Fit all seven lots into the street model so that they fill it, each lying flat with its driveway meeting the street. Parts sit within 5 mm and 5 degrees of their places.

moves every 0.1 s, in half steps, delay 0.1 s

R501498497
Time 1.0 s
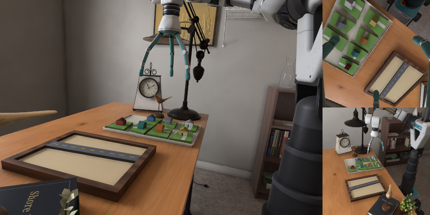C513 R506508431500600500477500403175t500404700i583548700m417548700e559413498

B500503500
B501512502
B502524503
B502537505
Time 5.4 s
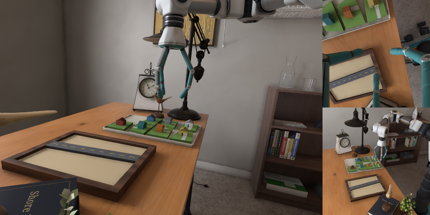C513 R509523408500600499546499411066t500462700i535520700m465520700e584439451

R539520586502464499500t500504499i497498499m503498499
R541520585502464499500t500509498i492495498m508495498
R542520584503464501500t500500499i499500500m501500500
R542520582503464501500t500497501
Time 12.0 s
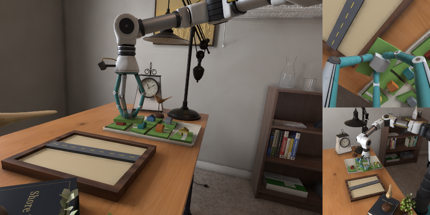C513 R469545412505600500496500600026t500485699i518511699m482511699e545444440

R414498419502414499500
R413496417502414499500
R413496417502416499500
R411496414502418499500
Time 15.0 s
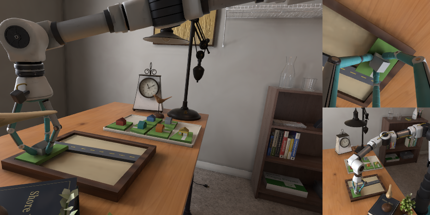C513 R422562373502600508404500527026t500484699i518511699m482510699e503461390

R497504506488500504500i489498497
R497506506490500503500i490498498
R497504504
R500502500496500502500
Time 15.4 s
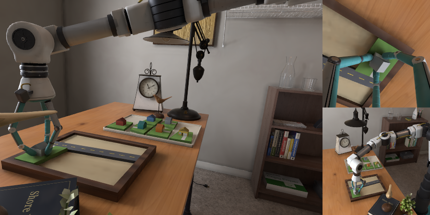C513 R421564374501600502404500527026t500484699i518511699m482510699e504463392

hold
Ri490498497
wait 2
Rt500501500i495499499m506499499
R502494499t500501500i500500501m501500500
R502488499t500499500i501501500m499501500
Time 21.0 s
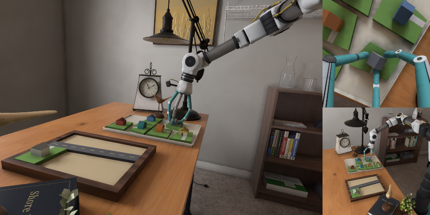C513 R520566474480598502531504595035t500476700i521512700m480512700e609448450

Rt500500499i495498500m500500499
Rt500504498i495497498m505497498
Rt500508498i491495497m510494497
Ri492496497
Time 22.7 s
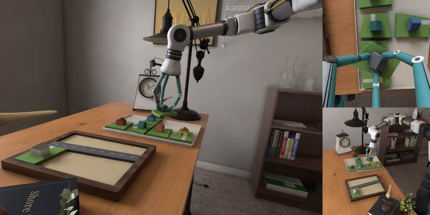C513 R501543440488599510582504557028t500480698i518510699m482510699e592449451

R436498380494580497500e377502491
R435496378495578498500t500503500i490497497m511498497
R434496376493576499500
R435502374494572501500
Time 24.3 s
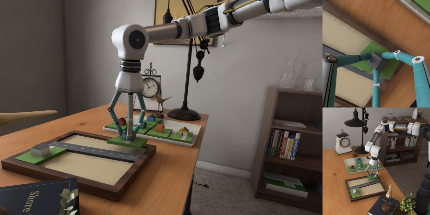C513 R477556396497600509597505474029t500481698i519511699m482511699e547457440

R497508506486506499500
R499510503
R502512499
R504514498
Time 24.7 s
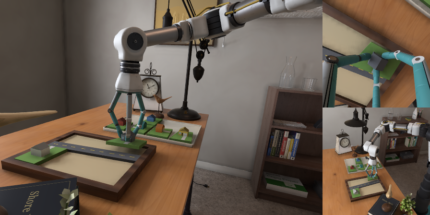C513 R476558397498600501596502471029t500480699i518511699m482511699e549458441

R504514498i489498497
R503512501
R503506501504500500500
R504504498506500499500e491496496
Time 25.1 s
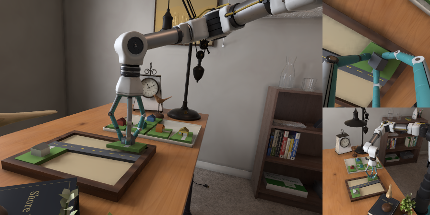C513 R476561397498600501596502471029t500481699i518511699m482511699e549459441

R505502493512500496500i490497497
R506504490516500496500
R507506487518500495500
R507504487516500496500
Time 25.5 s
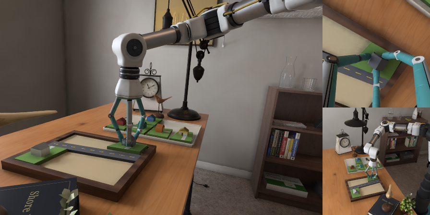C513 R477562397500600506596502471029t500481699i518511699m482511699e546458439

R506502490
R503502494m511498497
hold
hold
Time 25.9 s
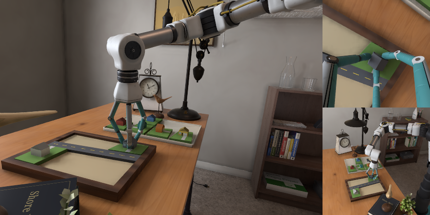C513 R478563396502599513596502471029t500481699i518511699m482511699e542459437

hold
R501496497t500501500i492498498m508498498
R501492497i497499500m503499500
R501486497t500499500i501500500m499500500
R501478497t500498500i501501500m499501500
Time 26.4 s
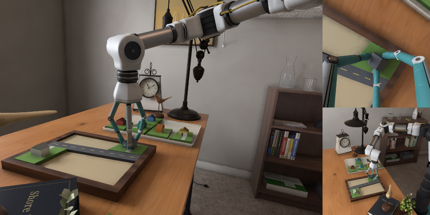C513 R478563396502599513596502471030t500481699i519511700m481512700e542459437

R504462498t500497500i501501500m499501500
R503446501t500497500i501501500m498502500
R503438510t500494500i504503500m495503500
R503438523500506500500t500489500i510505500m490505500
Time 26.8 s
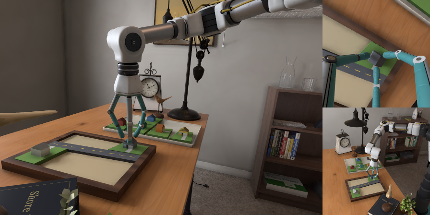C513 R478556396502599513596502471035t500477699i521512700m479513699e543457438

R507448555498530501500t500489500i509505500
R508458587496556500500m494503500
R508472604494576501500
R510486604493586504500e551492523
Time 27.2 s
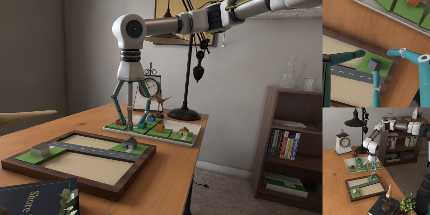C513 R479548406504599511588502452057t500465699i531518700m470518699e549453441

R511494596493590504500
R508496591496592505500
R509498588497592506500
R509498588497592506500
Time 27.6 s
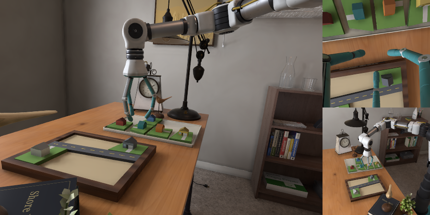C513 R480547423506600504550501414058t500465699i531518700m469518699e558452445

R510496592498592508500
R511500594498590508500
R512512600499586507500
R512526603501578506500
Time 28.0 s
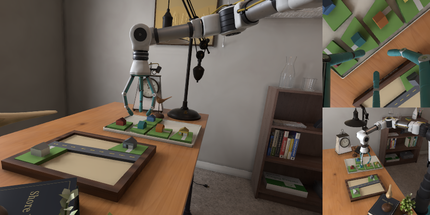C513 R482548439503600500497500400058t500465699i531518700m469518699e565453447

R510542583503554505500
R508546553
R505536522501508502500
hold
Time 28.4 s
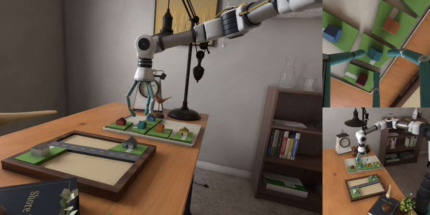C513 R483556453500600500467500405058t500465699i531518700m469518699e568455448

hold
hold
hold
R501512497501498502500t500504500i495497500m504497500
R499528498501496502500
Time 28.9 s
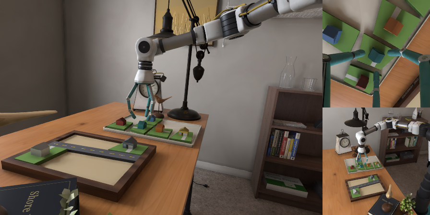C513 R483556454500600500467500405058t500465699i531518700m469518699e568455448

R499544498t500504500i495497500m504497500
R499546498t500504500i495497500m504498500
R501538497500498500500t500504500i495497500m504498500
R500526496t500504500i495497500m504498500
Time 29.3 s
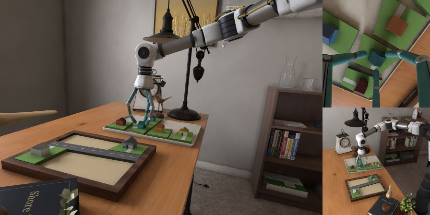C513 R483563454500600500469500405046t500470699i525514700m474515699e567458447

Rt500504500i495497500m504498500e492502498
Rt500504500i495497500m504498500
R501496497t500504500i495497500m504498500
Rt500504500i500501500m504498500
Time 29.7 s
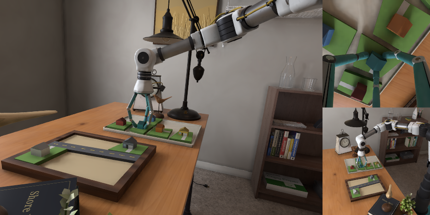C513 R482567454499600500470500405034t500475699i519511700m479512699e565458447

Rt500501500i496498499m503498499
Rt500505498i491495496m508495497
Rt500503499i491494497m506497498
R501494497i493496498
R503474496
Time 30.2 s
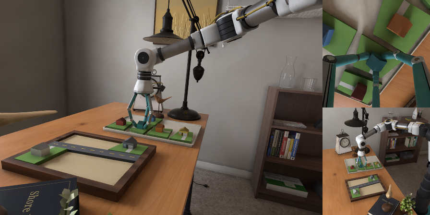C513 R482567454499600500470500405031t500477699i518509699m481510699e565458447

R501446493
R495408482501492502500m506499498
R486382465501480502500
R472388443501456502500
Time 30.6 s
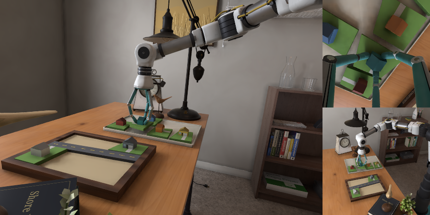C513 R482557452499600500472500404031t500477699i518509699m481511699e568454448

R461414423502436504500t500504499i491496498m507497499
R455452411500418504500t500505498i490496497m508497498
R453476407500412504500
R455492411498410505500t500505499e451502485
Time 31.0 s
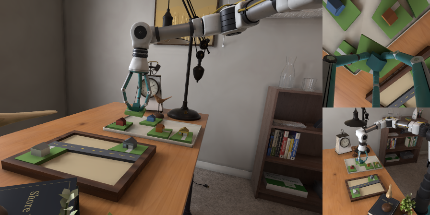C513 R476544442497600500503500400030t500477699i518509700m481511699e566452448

R455496411498410505500m509496497
R456496413497408506500
R455496411497408506500
R454500409496410505500
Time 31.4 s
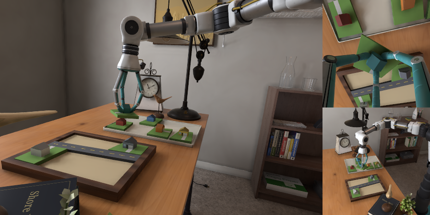C513 R467543426494600497555500417030t500478699i517510700m481511699e557452445

R450508406496414505500
R450534406495424503500
R455562415496438502500
R470576439496460502500i490495497m509498498
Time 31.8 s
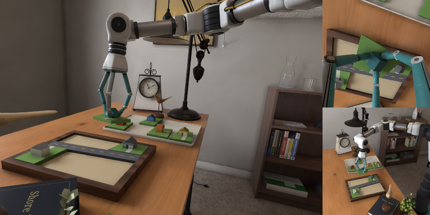C513 R458545410495600491589500455030t500478699i517510700m481511699e546455440

R484570466
R498544488
R503520496
R501502497501500502500
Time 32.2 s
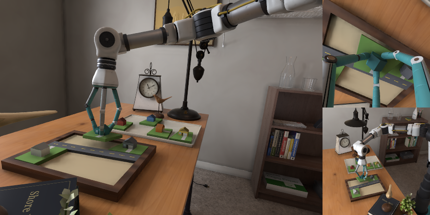C513 R454558402497599489596500472030t500478699i518510700m481511699e540461435

hold
hold
R504500495499500498500
R505504497
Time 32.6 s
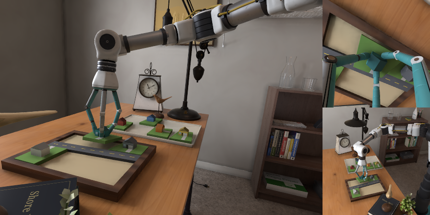C513 R454558402496599489596501472030t500478699i518510700m481511699e539462435

R505510497498500496500
R504514500
R503512501
R504510503502500499500i490496497m509497497
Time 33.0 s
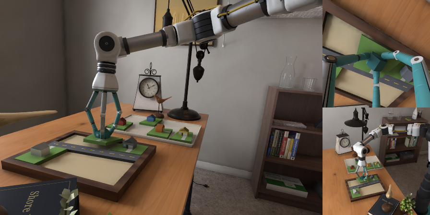C513 R455561402498599488596499472030t500478699i518510700m481511699e539463434

R503504501504500500500
R504504498506500499500
R503502494511500499500
R507502492514500497500
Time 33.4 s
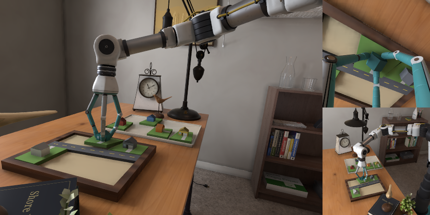C513 R455562403499600491596499472030t500478699i518510700m481511699e538463433

R508504489516500496500
R508504489513500495500e482492487
R507504492
R504502495
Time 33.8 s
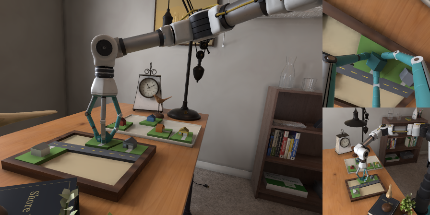C513 R456564402501600499596499472030t500478699i518510700m481511699e535462432

hold
hold
Rt500504499i489497497m509497498
hold
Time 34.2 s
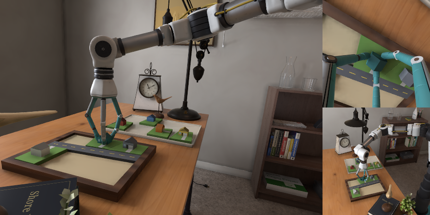C513 R456564402501600499596499472030t500478699i518510700m481511699e535462431

hold
R503494496t500502500i495499499m505498499
R503492496t500501500i500499500m500500499
R503486496t500499500i501500500m499501500
R501478497t500499500i501501500m499501500
R501462497t500498500i501502500m498501500
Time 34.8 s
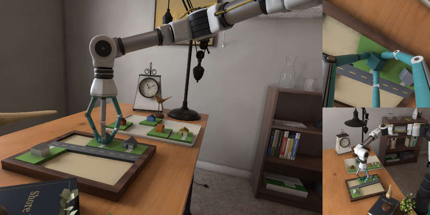C513 R456564402501600499596499472032t500477699i519509700m480511699e535461432

R502446499t500497500i502502500m498502500
R504436507t500491500i509506499m493504500
R503434523t500490500i511507499m491505500
R503442564
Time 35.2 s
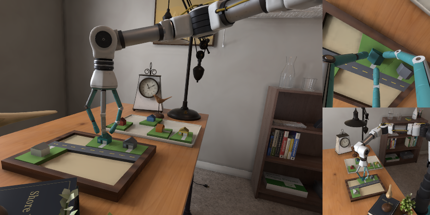C513 R456556402501600499596499472041t500472699i523512700m477514699e536458433

R500452606
R503468641501502502500i501500500
R504484652
R504492656
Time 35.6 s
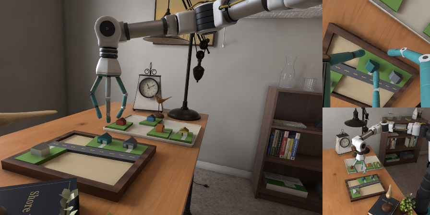C513 R456548418501600499596499472058t500465699i531518699m470518699e541455437

R503498655501502502500
R504512652
R505526642503502501500
R504542605503502501500
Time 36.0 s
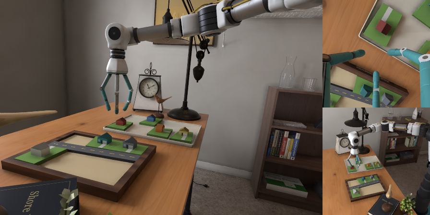C513 R457548445500600499596499470058t500465699i531518699m470518699e544456439

R502548563
R502536524
hold
hold
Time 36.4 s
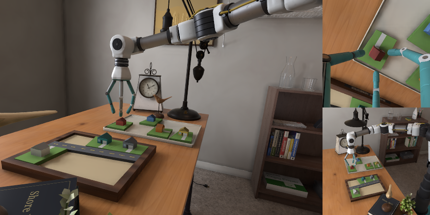C513 R457556460500600499595499470058t500465699i531518699m470518699e541461436

hold
R504514498t500502500i498499500m502499500
R504530498501502502500t500505500i496498500m504498500
R505546497
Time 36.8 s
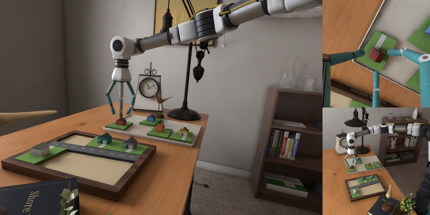C513 R457557460500600500595500470058t500465699i531517699m470517699e541461436

R503546496t500505500i496498500m504498500
R503538496t500505500i496498500m504498500
R503524496t500505500i496498500m504498500
R503510496t500504500i496498500m503498500
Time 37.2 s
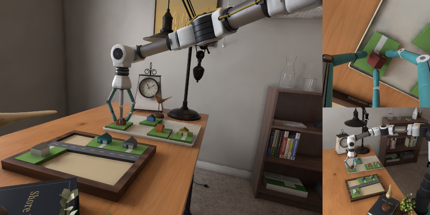C513 R457565460500600500595500469045t500472699i526515699m475515699e540465434

R504502498t500504500i496498500m503498500
Rt500504500i496498500m503498500
Rt500504500i496498500m503498500
Rt500499500i496498500m503498500
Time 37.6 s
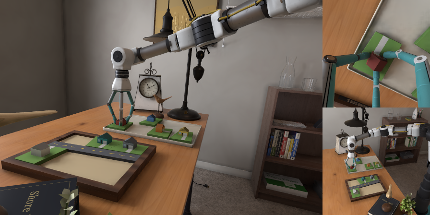C513 R457567460499600500595501469035t500477699i521512699m479512699e540466434

Rt500499500m503498500
Ri501500500m499500500
R503494496t500505499i495497499m504498499
R503474496t500509498i491495497m508496497
R502448492t500508498
R500408479m509495498e512452518
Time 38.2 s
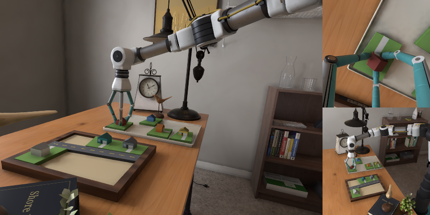C513 R457565460499600500595501469028t500481699i518510699m481510699e541464435

R496382459i491496498
R487386425502500499500
R479412393m509496497
R474450366504498498500i491497497
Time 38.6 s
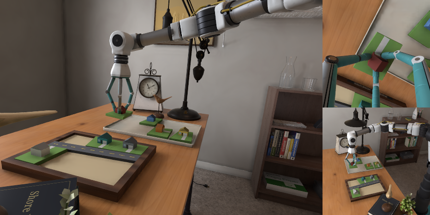C513 R456547452499600501595501469028t500481699i518510699m481510699e543454438

R471476352504498498500
R471492348504498498500
R471496348504498498500
R470498346504498498500
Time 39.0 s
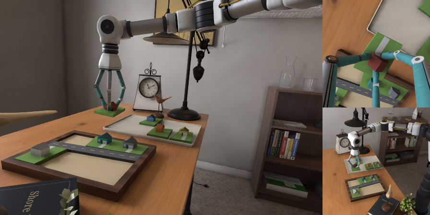C513 R451543431500600503595501470028t500481699i518510699m481510699e539453436

R468498347504498498500t500504499m510497497
R470498346504498498500
R469496349504498498500e432498436
R471498348
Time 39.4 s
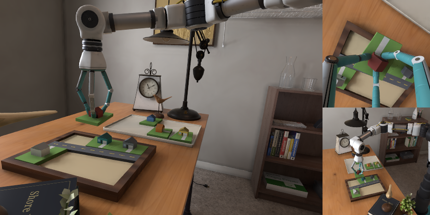C513 R445544402501600506596501471028t500481699i518510699m482510699e525453425

R470506350502498499500
R473536365502500499500
R477566385
R486578423503500501500i490498497m510498497
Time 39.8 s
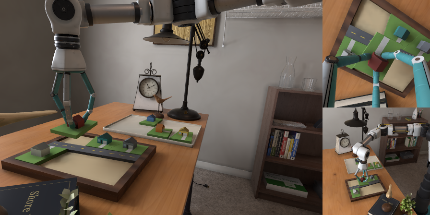C513 R440545380502600507596500472028t500481699i518510699m482510699e516454415

R494568460
R500542487
Rt500503499
hold
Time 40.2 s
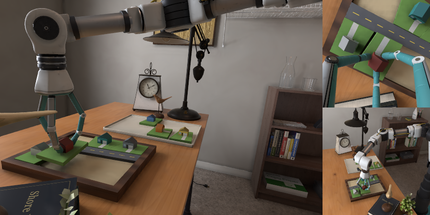C513 R438558370502600509596501472028t500481698i518511699m482511699e511461406

hold
Rt500502500
hold
R499500498500500496500
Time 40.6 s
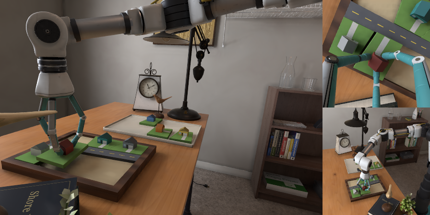C513 R437559370502600508596501472028t500481699i518511699m482511699e511461406

R497504499497500490500
R497510499
R499514498499500494500
R503514496
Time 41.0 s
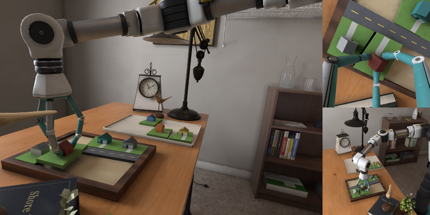C513 R437560370506600507596496472028t500481699i518511699m482511699e510462404

R502510495
R500506496499500503500i490498497
R500502496496500502500
R500502500495500503500
